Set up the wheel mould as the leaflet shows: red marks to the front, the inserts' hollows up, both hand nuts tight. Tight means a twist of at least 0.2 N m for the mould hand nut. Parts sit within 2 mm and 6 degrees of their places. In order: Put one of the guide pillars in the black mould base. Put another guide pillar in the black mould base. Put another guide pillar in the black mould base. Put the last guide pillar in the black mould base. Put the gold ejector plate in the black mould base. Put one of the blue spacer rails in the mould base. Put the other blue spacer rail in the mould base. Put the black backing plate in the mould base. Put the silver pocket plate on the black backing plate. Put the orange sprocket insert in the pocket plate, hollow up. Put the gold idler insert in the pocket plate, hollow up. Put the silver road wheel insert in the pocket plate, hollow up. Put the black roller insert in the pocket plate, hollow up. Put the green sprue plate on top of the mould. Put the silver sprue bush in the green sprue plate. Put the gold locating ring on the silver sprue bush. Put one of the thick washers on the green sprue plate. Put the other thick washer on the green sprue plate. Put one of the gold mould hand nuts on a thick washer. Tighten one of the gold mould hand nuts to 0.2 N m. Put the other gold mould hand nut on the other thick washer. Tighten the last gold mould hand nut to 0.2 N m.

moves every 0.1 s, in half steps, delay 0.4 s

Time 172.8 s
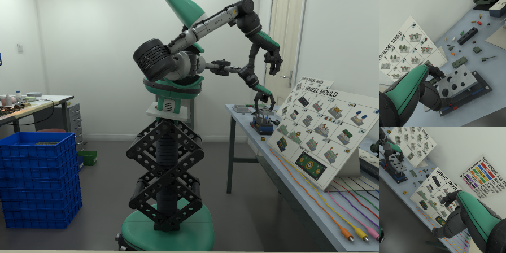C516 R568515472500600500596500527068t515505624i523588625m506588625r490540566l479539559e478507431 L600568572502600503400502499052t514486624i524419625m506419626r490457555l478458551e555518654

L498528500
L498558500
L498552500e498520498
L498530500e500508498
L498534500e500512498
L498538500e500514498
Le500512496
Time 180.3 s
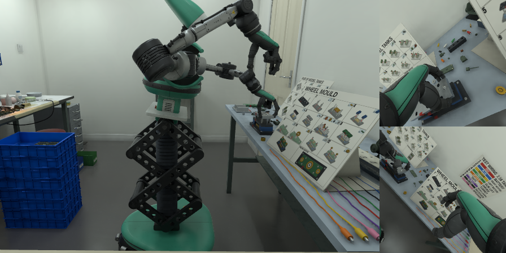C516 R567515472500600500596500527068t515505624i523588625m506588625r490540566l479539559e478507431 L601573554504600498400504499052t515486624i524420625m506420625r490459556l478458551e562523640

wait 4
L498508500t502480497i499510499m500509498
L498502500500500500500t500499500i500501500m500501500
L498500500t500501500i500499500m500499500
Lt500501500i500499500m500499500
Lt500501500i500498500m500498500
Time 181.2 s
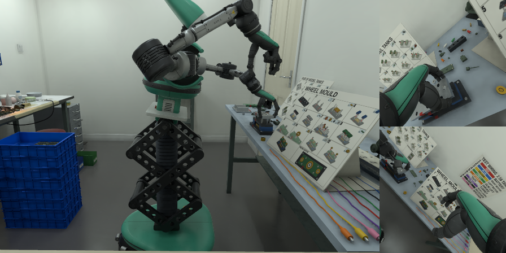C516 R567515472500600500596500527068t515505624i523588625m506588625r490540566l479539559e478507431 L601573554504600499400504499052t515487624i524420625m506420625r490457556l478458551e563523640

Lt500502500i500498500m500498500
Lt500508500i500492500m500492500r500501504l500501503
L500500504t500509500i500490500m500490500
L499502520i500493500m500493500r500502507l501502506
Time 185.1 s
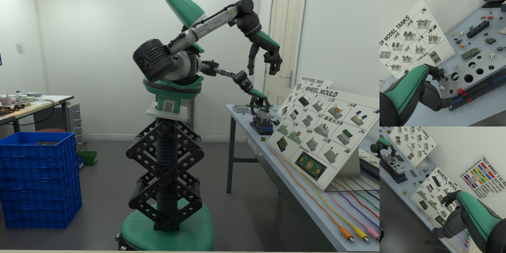C516 R567515472500600500596500527068t515505624i523588625m506588625r490540566l479539559e478507431 L600575590505600493400505499052t515487624i523420626m506420625r490460558l479459553e539520671

L498486500504500500500t503461489r500498499
L500484500504500500500
L498482500504498500500
L498482500504498500500
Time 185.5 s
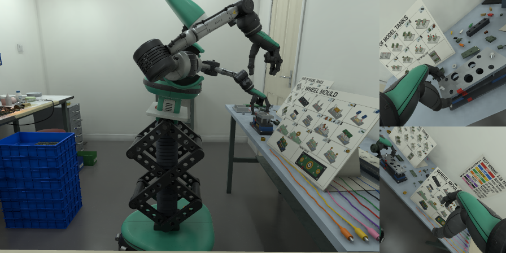C516 R568515472500600500596500527068t515505624i523588625m506588625r490540566l479539559e478507431 L600575590504600496400504500052t515487625i523420626m506420626r490459556l478458551e540520670

L500482500502500500500
L500484500
hold
hold
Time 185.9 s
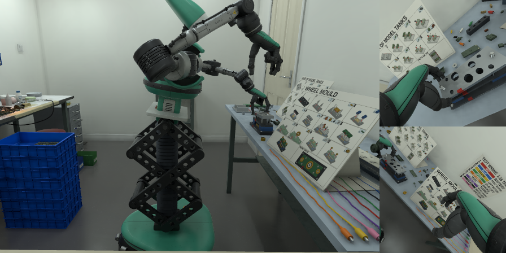C516 R568515472500600500596500527068t515505624i523588625m506588625r490540566l479539559e478507431 L600575590503600499400503499052t515487624i523420626m506420626r490457556l478458551e541519669

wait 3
L498492500t501480497i499510499m500510498
L498498500t499500500i500501500m500501500
L498498500500500500500t500501500i500499500m500499500
Lt500501500i500498500m500498500
Lt500501500i500498500m500498500
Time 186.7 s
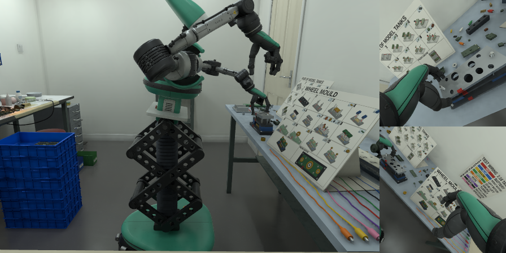C516 R568515472500600500596500527068t515505624i523588625m506588625r490540566l479539559e478507431 L600575590503600500400503500052t515487625i523420626m506420626r490457556l478458551e541519669

Lt500502500i500498500m500498500
Lt500508499i500493499m500493499r500501504l500501503
Li500492499m500492499
L500506500496500500500t500505500i500495500m500495499r500502507l501502506
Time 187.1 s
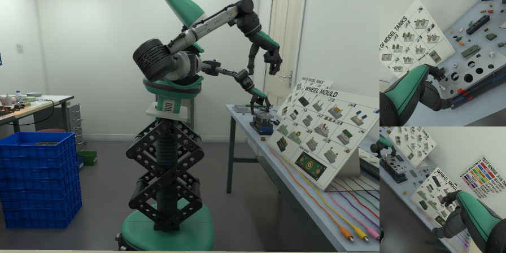C516 R567515472500600500596500527068t515505624i523588625m506588625r490540566l479539559e478507431 L600575590503600500400503500057t515489625i523417626m506417626r490457556l478458551e541519669

L500512498492500500500i500499500
L500514498490500500500t500499500m500501500r500500504l500500503
L502512498490500498500t500499500r500500502l500500502
L502508498r500500502l500500502
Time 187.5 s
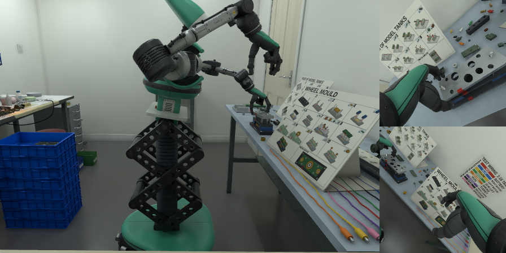C516 R567515472500600500596500527068t515505624i523588625m506588625r490540566l479539559e478507431 L600575590503600499400503500071t515496624i524410625m506410626r490458559l478459554e541520669

L500502498496500500500
hold
Lr500501501
L498500500t500496500i500503500m500503500
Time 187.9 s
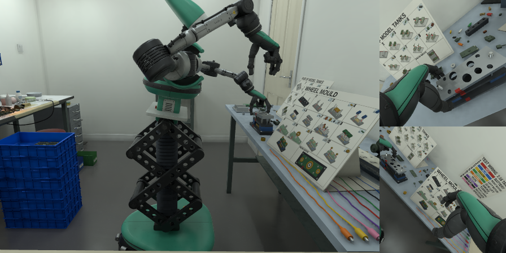C516 R567515472500600500596500527068t515505624i523588625m506588625r490540566l479539559e478507431 L601578589504600492400504499070t515496624i523411625m506411625r490459564l478460558e539521670

Lt500494500i500506500m500505500
Lm500505500
Lt500495500i500505500m500505500
Lt500495500i500505500m500505500
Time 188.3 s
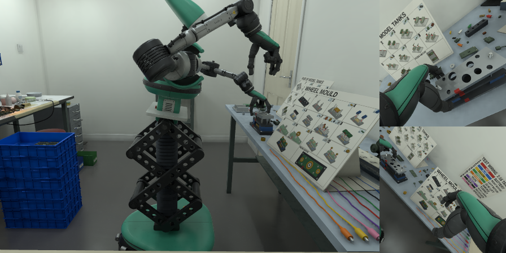C516 R567515472500600500596500527068t515505624i523588625m506588625r490540566l479539559e478507431 L600578588503600491400503499069t515495624i523411625m506411625r490460566l478460559e539521671

Li500505500m500505500
Lt500501500i500501500m500502500
Lt500487499i500506500m500506499r500499499l501500499
Lt502472495i499513499m500512497r500500497l501500498
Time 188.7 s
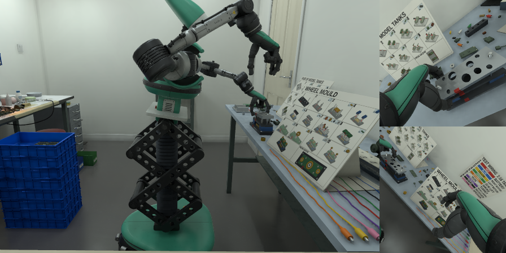C516 R567515472500600500596500527068t515505624i523588625m506588625r490540566l479539559e478507431 L600578589503600491400503499056t515489624i523418625m506417625r490460566l478460559e539521671

Lt503462490i499519497m499518495
Lr500500497l500500497
Lt503463489i498521496m499520494r500500497
Lt503463490r500500497l500500498
Lm500518495r500500497l501499498
Lm500517495r500500497l501499498
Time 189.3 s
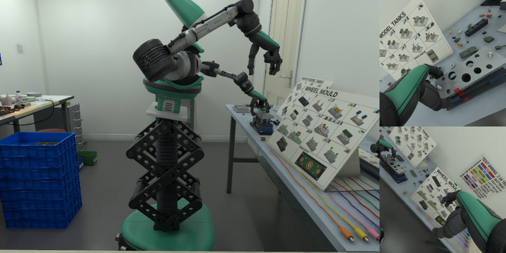C516 R567515472500600500596500527068t515505624i523588625m506588625r490540566l479539559e478507431 L600578589503600491400503499050t515485624i524420625m506420625r490460563l479460557e539521671

hold
Lt503462489r500499498l500500498
L502492500
L502490500
Lr499499499l500499499
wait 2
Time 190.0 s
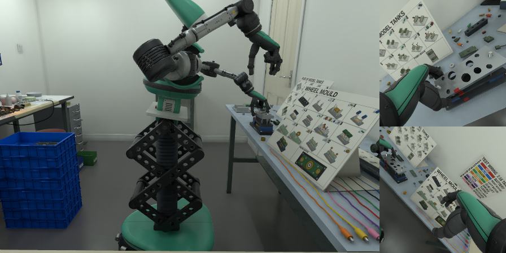C516 R567515472500600500596500527068t515505624i523588625m506588625r490540566l479539559e478507431 L600578588502600491400502499049t515485624i523421625m506422625r491460558l479459553e539521670

L500488500504500498500r500499499
L500484500506500498500
L502482500506500496500
L502482500506500496500
L500482500
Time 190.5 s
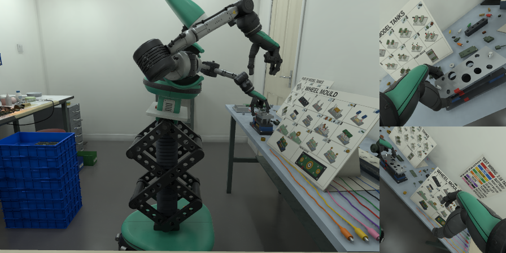C516 R567515472500600500596500527068t515505624i523588625m506588625r490540566l479539559e478507431 L600578588502600492400502499049t515486624i523421625m506422625r490458557l478458551e540521670

L498482500504500498500
L500484500504500498500
L502486500504500498500
L500486500
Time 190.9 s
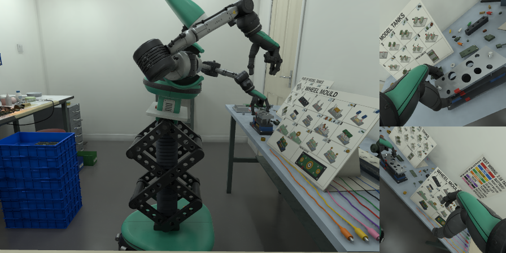C516 R567515472500600500596500527068t515505624i523588625m506588625r490540566l479539559e478507431 L600577589502600496400502499049t515486624i523421625m506423625r490458556l478458551e541521669

L498488500502498498500
L498490500
L500496500
hold
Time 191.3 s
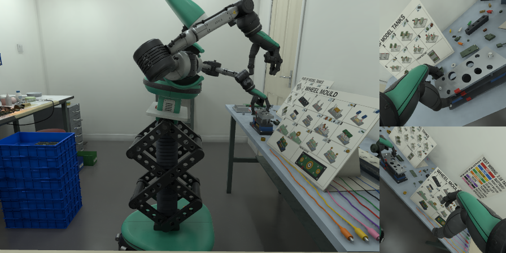C516 R567515472500600500596500527068t515505624i523588625m506588625r490540566l479539559e478507431 L601575589502600498400502499049t515486624i523421625m506423625r490458556l478458551e542520669

hold
hold
hold
hold
hold
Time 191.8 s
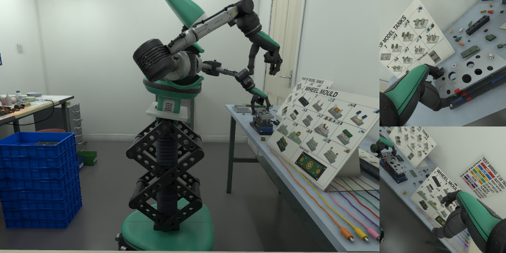C516 R567515472500600500596500527068t515505624i523588625m506588625r490540566l479539559e478507431 L600574589502600499400502499048t514486624i523421625m506424625r490458556l478458551e542520668

hold
L500498500500500502500
L500500498500500508500t505462489m499514496r500499499
L500502498500500512500e508490494
L502502500500500512500
L502500498m500508498
L502500498
L504502500500500502500
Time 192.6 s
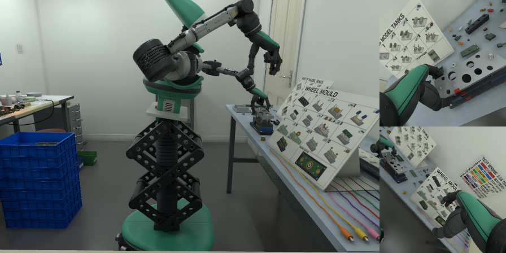C516 R567515472500600500596500527068t515505624i523588625m506588625r490540566l479539559e478507431 L600575589497600499400497499045t514484624i523422625m506427624r490457556l478458551e543519667

L504502500500500504500
L504500500500500504500
L506500500500500506500t504464489m500504499
L506500498
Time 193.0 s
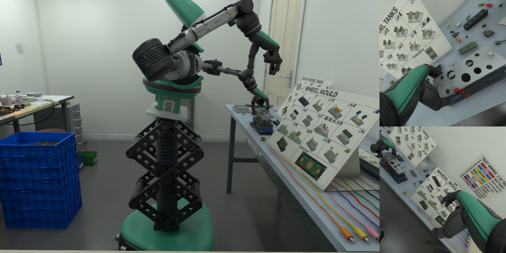C516 R567515472500600500596500527068t515505624i523588625m506588625r490540566l479539559e477507431 L600576589492600499400492498040t515482624i523424625m506430623r490457556l478458551e544519667

L504500498
hold
hold
L504500498
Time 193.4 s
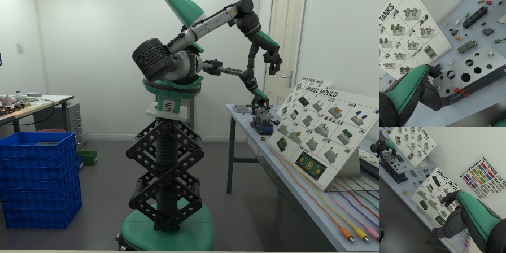C516 R567515472500600500596500527068t515505624i523588625m506588625r490540566l479539559e477507431 L600576589487599499401487498039t515483624i523426624m506431623r490457556l478458551e545519666

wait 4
L502498500t502481496i500507499m500501500
L500494502t501500500i500501500m500501500
Lt500501500i500499500m500499500
Lt500502500i500499500m500499500
Lt500501500i500499500m500498500
Lt500501500i500498500m500497500
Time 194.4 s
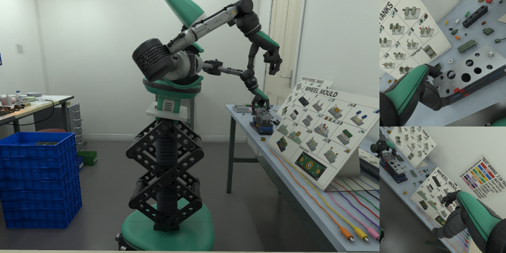C516 R567515472500600500596500527068t515505624i523588625m506588625r490540566l479539559e477507431 L600576589487599499401487498041t515483624i523424624m506430624r490457556l478458551e545519666

L498496498500500496500t500507500i500492501m500488501r500501504l500501502
L498494496500500494500t500513499i500484500m500480500l500502505
L498494496500500494500t500512500i500481500m500476500r500502507l500501504
L500496498500500494500t500507500i500491500m500485500
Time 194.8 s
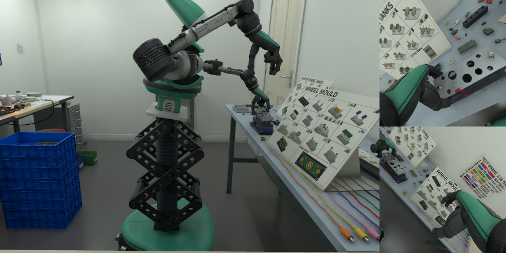C516 R567515472500600500596500527068t515505624i523588625m506588625r490540566l479539559e477507431 L600576589487599499401487498047t515486624i523421625m506428624r490457556l478458551e544518666

L498496498500500492500i501500500m500496500r500499503l500500502
L498496496500500492500i500505500m500503500r500500502
L500496496500500492500m500504500r500500502
L500494496500502490500m500503501r500501502l500500502
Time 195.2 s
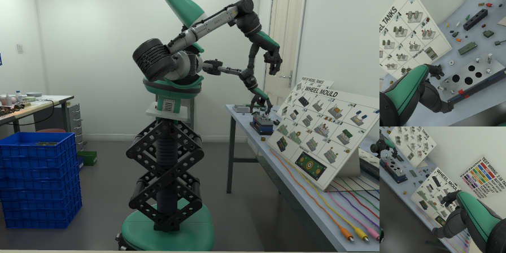C516 R567515472500600500596500527068t515505624i523588625m506588625r490540566l479539559e477507431 L600575588492600499400492498081t515499624i523403625m506404625r490459563l478460556e544518667

L498494496500502490500
L500494496500500490500
Lr500500501l501500501
hold
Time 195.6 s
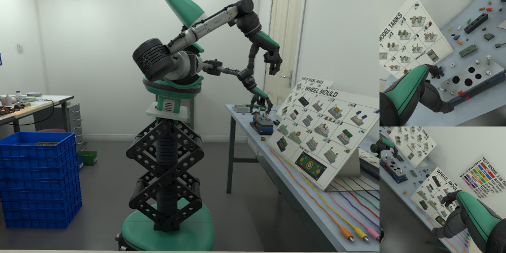C516 R567515472500600500596500527068t515505624i523588625m506588625r490540566l479539559e477507431 L600574587498600499400498499077t515499624i523407625m506407625r490459565l478460557e544519667

Ll501501501
hold
hold
hold
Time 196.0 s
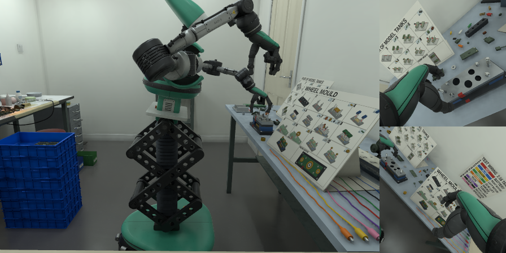C516 R567515472500600500596500527068t515505624i523588625m506588625r490540566l479539559e477507431 L601573587503600499400503499077t515499624i523407625m506408626r490460566l479461560e543519667

hold
hold
hold
L498502500
L498504500
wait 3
L500480500t500495500i500506500m500504500
L502460504t500489500i500511500m500510500
L509456522t500487500i500513500m500512500
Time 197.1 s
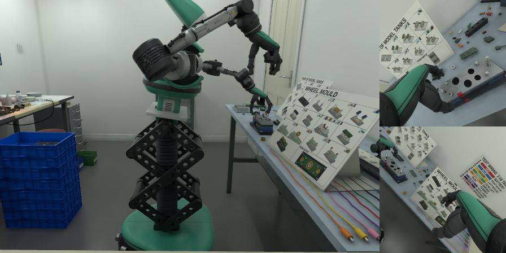C516 R567515472500600500596500527068t515505624i523588625m506588625r490540566l479539559e477507431 L600574587503600499400503499077t515499624i523407625m506408626r490460566l479461560e543519667

L519466547t500488500i500513500m500512500
L528490573t500489500i500512500m500512500e457484533
L535508593t500491500i500505500m500505500
L539518601t500498500i500504500m500506500
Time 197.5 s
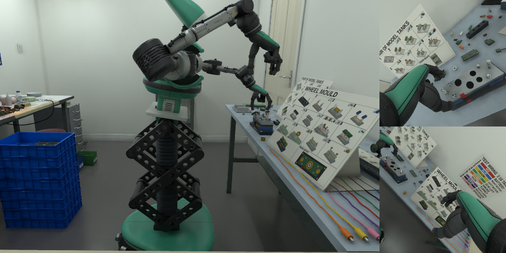C516 R567515472500600500596500527068t515505624i523588625m506588625r490540566l479539559e477507431 L601567589503600499400503499058t515490624i523418625m506416626r490460566l479461560e542517668

L541520601502500502500t500498500
L541520601t500498500i500501500m500502499
L541520601t501486498i500506499m500506498r500500498l500500498
L539520601t500499500i501500500m500501500r500500499l500500499
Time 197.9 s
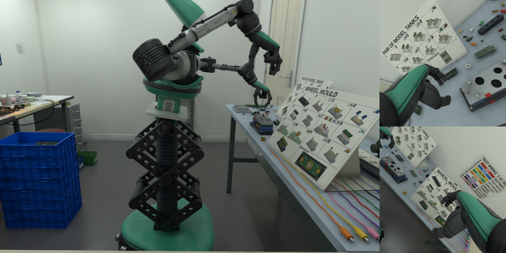C516 R567515472500600500596500527068t515505624i523588625m506588625r490540566l479539559e477507431 L609568607503600499400503499038t515479624i523427625m506426626r490460566l479461560e532515676

L539518601t501492498i500504499m500504499r500500499
L539518601500500500500t499505501i500497501m500497501r500500501l500500501e488494506
L541518601
L541518599500500500500
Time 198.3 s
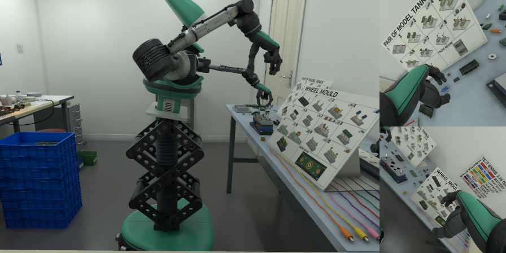C516 R567515472500600500596500527068t515505624i523588625m506588625r490540566l479539559e477507431 L618573628501600500400501499025t516472624i524432625m506432624r490460565l479461559e525516679

L539520597
L535518591t500501500
L532514581
L524510561502500500500
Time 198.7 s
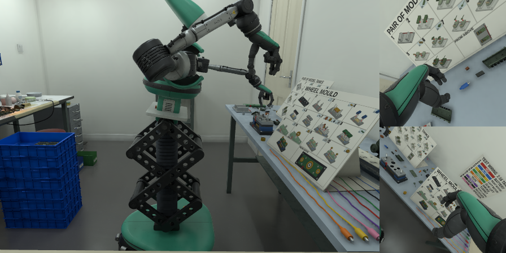C516 R567515472500600500596500527068t515505624i523588625m506588625r490540566l479539559e477507431 L627577650501600500400501499032t515476624i524429626m506429625r490460566l479461559e524516680

L517506542
L507504520
hold
hold
